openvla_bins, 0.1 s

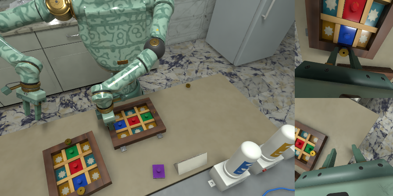R -494 72 775, -19 90 39, -92 -31 26, 50. L -174 123 845, 0 67 74, 37 69 -62, 35. Base. Camera 761, 1 -67 -74

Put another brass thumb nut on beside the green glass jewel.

128 128 128 128 128 128 115 128 125 125 128 128 128 81 128 128 128
